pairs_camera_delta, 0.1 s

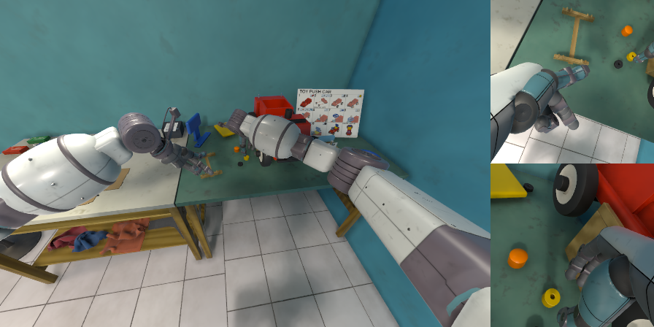R 16 -75 902, 0 75 66, 53 -56 64, 45, tips 21 25 153, 33 91 155, 9 91 154. L -132 30 594, 80 50 33, 45 -12 -89, 0, tips 81 -107 104, 24 -70 156, 8 -54 93. Base. Head -9 41. Camera 1414, 0 -75 -66

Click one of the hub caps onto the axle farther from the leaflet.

R: position x=-5 y=+8 z=+15 grip=+1 thumb thumb_x=+0 thumb_y=+0 thumb_z=+0 index index_x=+0 index_y=+0 index_z=+0 middle middle_x=+0 middle_y=-1 middle_z=+0 | L: position x=+0 y=+0 z=+0 thumb thumb_x=-48 thumb_y=+57 thumb_z=-8 index index_x=-1 index_y=+0 index_z=-1 middle middle_x=+0 middle_y=-1 middle_z=+0 | base forward=+0 left=+0 turn_left=+0.0 | head pan=-0.1 tilt=-0.1
